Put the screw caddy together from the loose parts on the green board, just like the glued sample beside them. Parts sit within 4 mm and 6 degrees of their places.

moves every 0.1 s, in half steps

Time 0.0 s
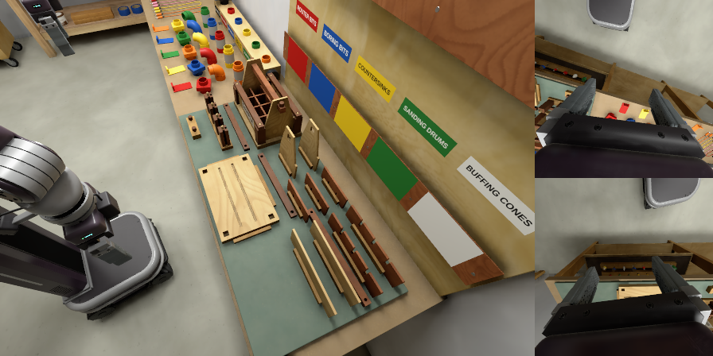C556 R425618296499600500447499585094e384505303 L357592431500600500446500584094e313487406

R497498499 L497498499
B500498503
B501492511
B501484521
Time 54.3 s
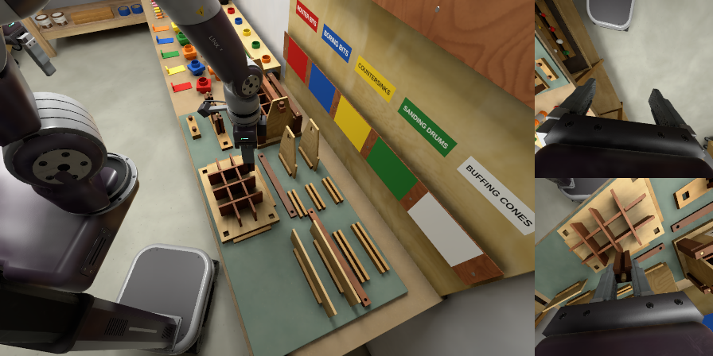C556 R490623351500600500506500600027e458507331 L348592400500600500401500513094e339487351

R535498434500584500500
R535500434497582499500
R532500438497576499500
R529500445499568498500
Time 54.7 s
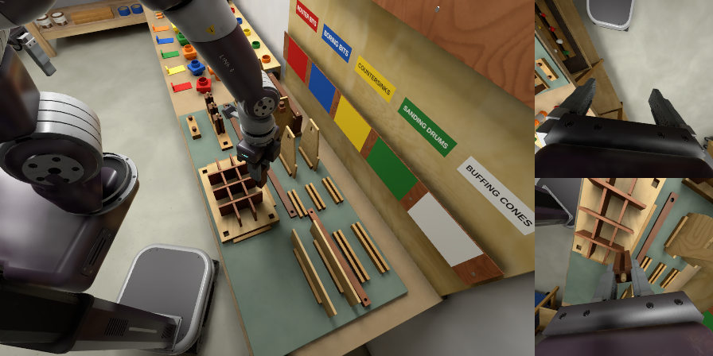C556 R497623338499600500560500580027e462507324 L348592400500600500401500513094e339487351

R524502455499556498500
R519510465499544498500
R519530465500544500500
R519548462500546500500
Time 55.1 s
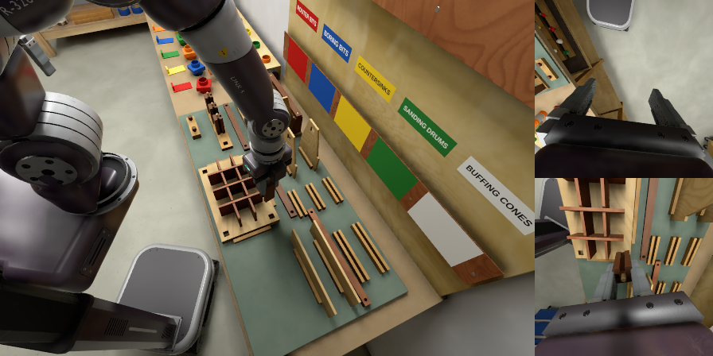C556 R501628330499600500584501554027e467509321 L348592400500600500401500513094e339487351

R516560469499540498500
R511562477499528498500
R504544488499514498500
R500526496
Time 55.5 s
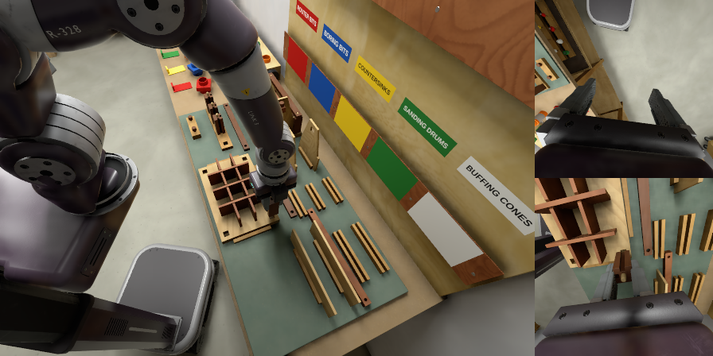C556 R504639326499600500592501538027e475518320 L348592400500600500401500513094e339487351

R497510499
R497504499
hold
hold
hold
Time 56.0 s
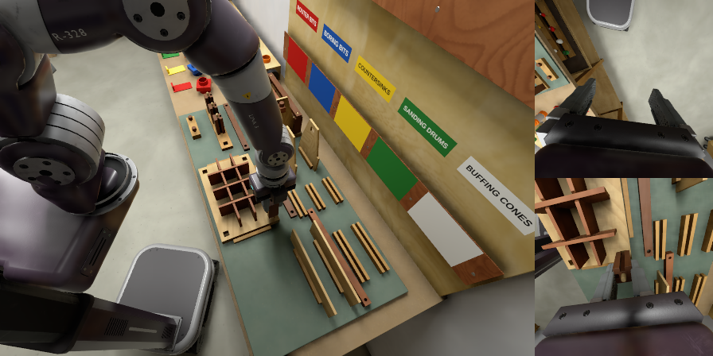C556 R504640326500600500592500539027e476519320 L348592400500600500401500513094e339487351

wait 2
R498504497
R498510497e499512498 Le500498500
R496510498
R497506499
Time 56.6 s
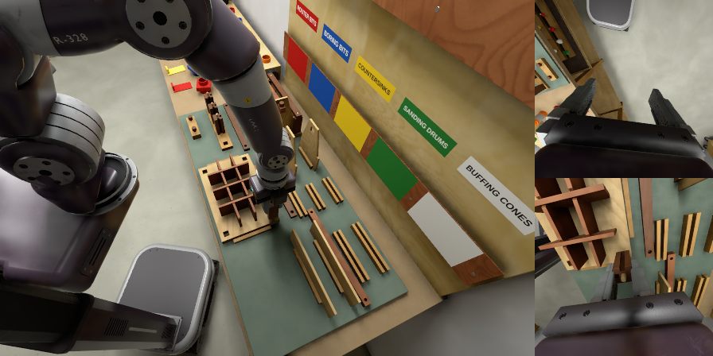C556 R504642325500600500592500539027e476521320 L348592400500600500401500513094e339487351

R497506499
R499508498
R499510498
R497510499
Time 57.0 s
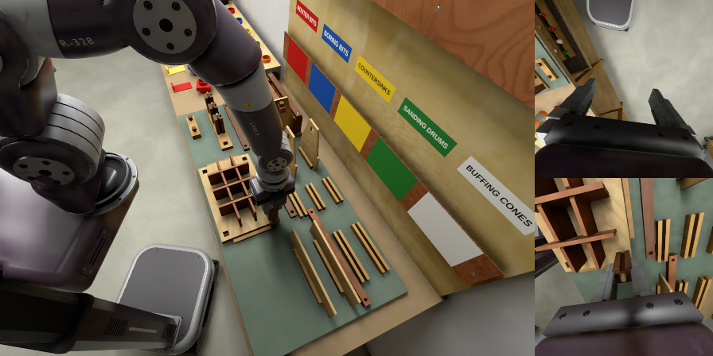C556 R504644326500600500592500539027e477523320 L348592400500600500401500513094e339487351

R497510499
R497510499
hold
hold
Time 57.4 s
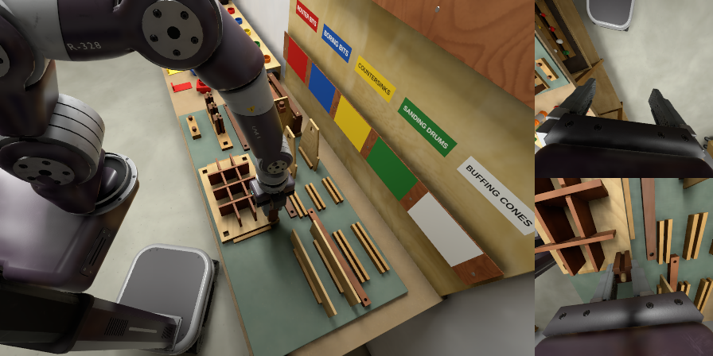C556 R504646326500600500592500539027e478524320 L348592400500600500401500513094e339487351

R497502499500500500515
hold
R499500498
hold
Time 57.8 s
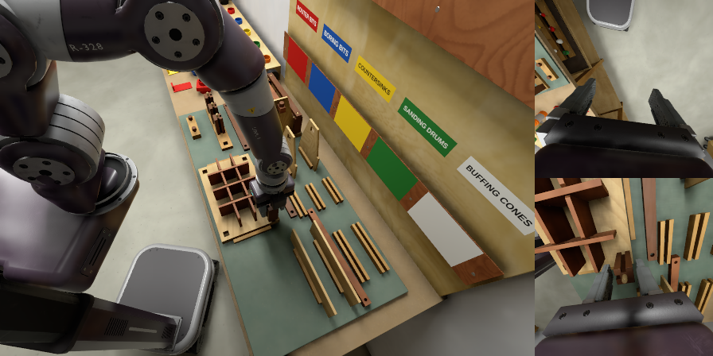C556 R504646326500600500592500539042e478524320 L348592400500600500401500513094e339487351

R499492498
R499476498
R498458501
R492448510500496500500
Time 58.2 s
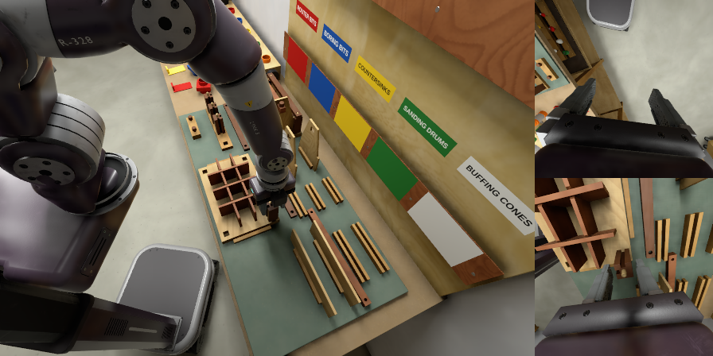C556 R504642326500600500592500539042e476521320 L348592400500600500401500513094e339487351

R485448521500488500500
R476466541500478500500
R467484560501468502500
R458496577501458502500
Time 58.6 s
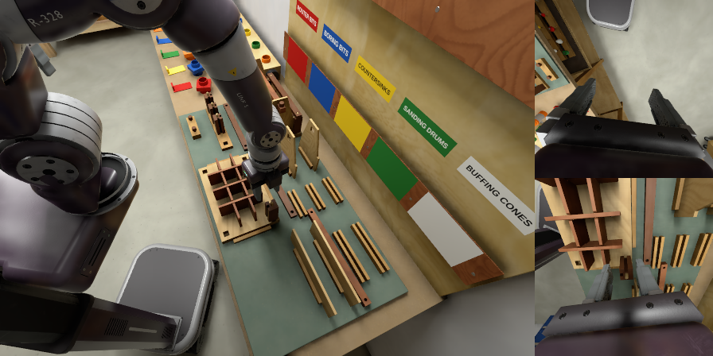C556 R499634334500600500585500552042e470515324 L348592400500600500401500513094e339487351

R451498589500452500503
R447500593500450500500
R447500593501450502500
R448498595501450502500
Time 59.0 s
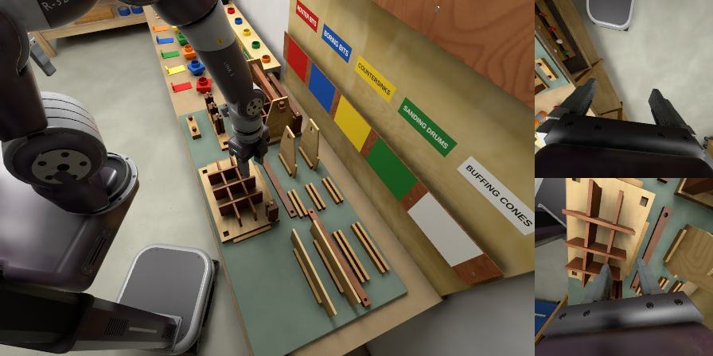C556 R489634353501600499561501579045e464515336 L348592400500600500401500513094e339487351

R445498594501448502500
R447500593504450502500
R447500593504450502500
R450498594501450502500
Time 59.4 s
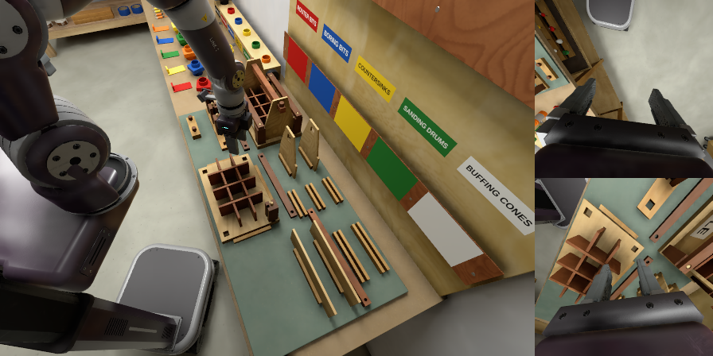C556 R478634373500600499529501596045e457516347 L348592400500600500401500513094e339487351

R448498595501448502500
R447500593503448501500
R447500593503450501503
R451498589501452502500
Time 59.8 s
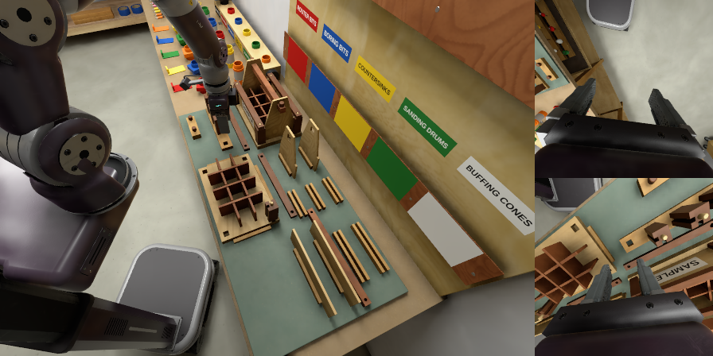C556 R468634393501600499491501600048e450520358 L348592400500600500401500513094e339487351

R454500582501454502500
R462508565503464501500
R474516546503474501500
R486516527501486502500
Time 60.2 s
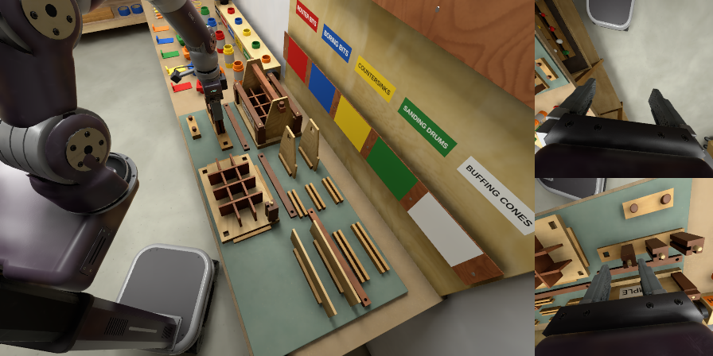C556 R460636408500600499465501594048e446525366 L348592400500600500401500513094e339487351

R494514509501494502500
hold
R501502497
hold
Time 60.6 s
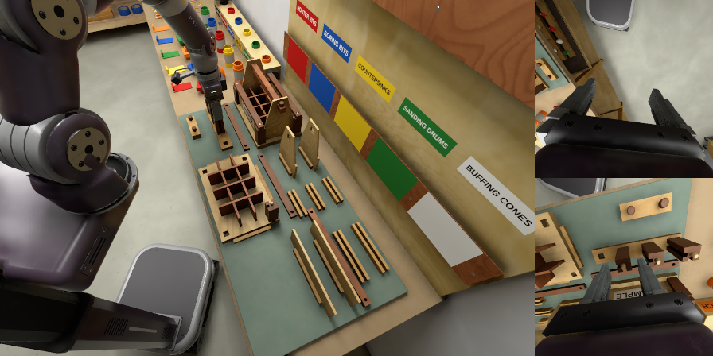C556 R459638409500600499462501593048e446527367 L348592400500600500401500513094e339487351

hold
hold
R499510498
R501524497
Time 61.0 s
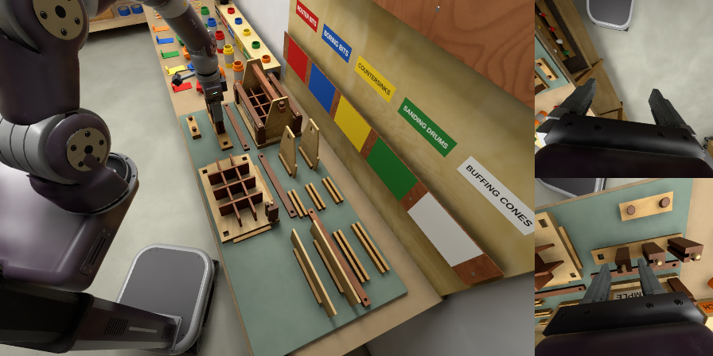C556 R459640409500600499462501593048e446528367 L348592400500600500401500513094e339487351

R501534497
R501538497
R499528498
R499512498502500499468
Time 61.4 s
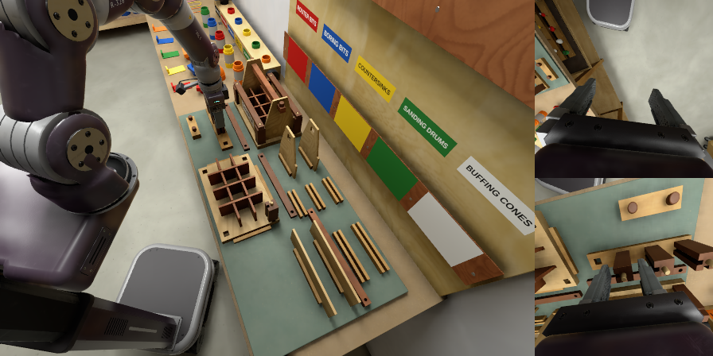C556 R460647409500600499462501593048e447533370 L348592400500600500401500513094e339487351

R499502498
hold
hold
R499496498
R499478498
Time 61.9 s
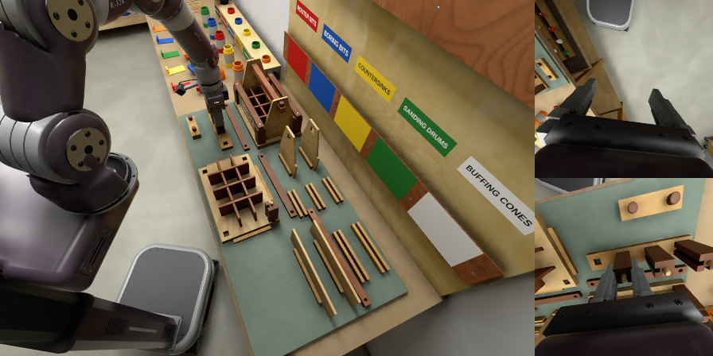C556 R460647409500600500462500593027e447533370 L348592400500600500401500513094e339487351

R500456496
R502440487500496500500
R502436473500488500500
R505446450498476501500
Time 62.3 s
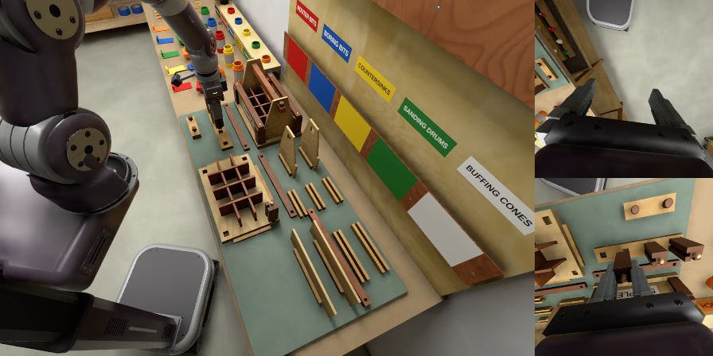C556 R460636407500600501459500591027e446524365 L348592400500600500401500513094e339487351

R509460427498466501500
R511466411498460501500
R512466401497454499500e500456432 Le501498502
R514466396497452499500
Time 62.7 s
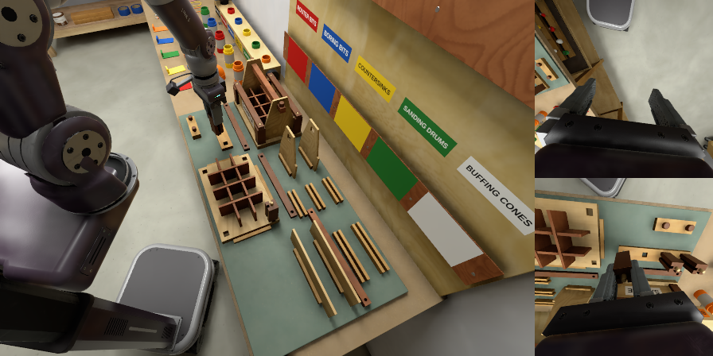C556 R462628389499600501435499576027e447514352 L348592400500600500401500513094e339487351

R513468394499452498500
R513476394497452499500
R514486396497450499500e507466451 Le500498500
R514494393497450499500e518466464 Le500500500
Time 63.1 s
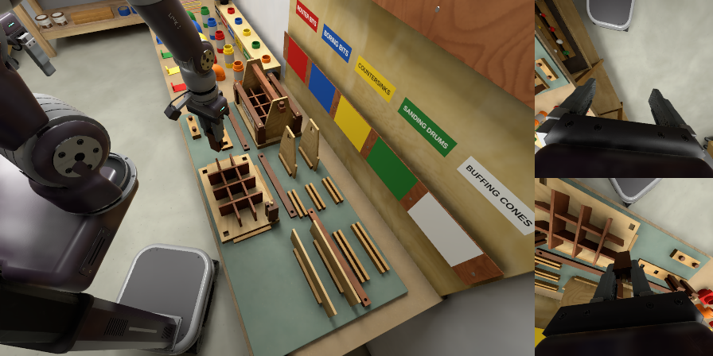C556 R465623367499600501412499548027e447505338 L348592400500600500401500513094e339487351

R514498393497450499500e522468468 Le500502500
R515500390497450499500e525474464 Le500504500
R515498390499450498500e522482456
R514498388499448498500e526484454 Le501498502
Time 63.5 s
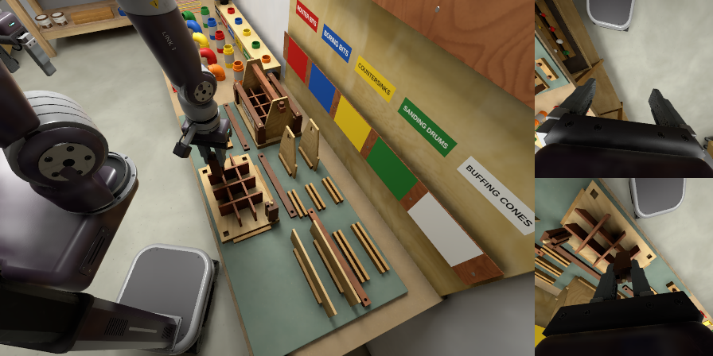C556 R468623345499600501401499514027e452500330 L348592400500600500401500513094e339487351

R513500391496450498500e530488453 Le500502500
R512504401496454498500e523496453
R511508411497458499500
R510528421497464499500
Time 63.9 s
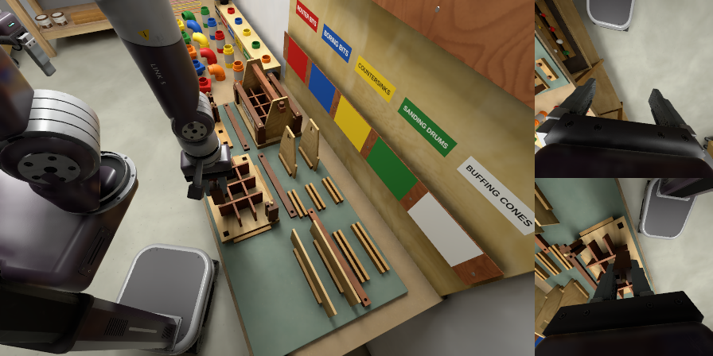C556 R471624325499600501402499480027e457498319 L348592400500600500401500513094e339487351

R509550431497470499500
R506562449500476500500e567556471
R505562466500484500500e566558478
R505544481499492498500e539544488
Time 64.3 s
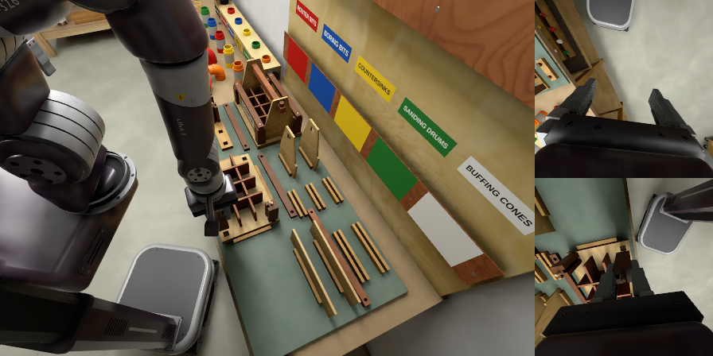C556 R473636314499600501407499463027e471509313 L348592400500600500401500513094e339487351

R499526491e521528496
R497510499e510514501
R497504499e505506501
Re503502501
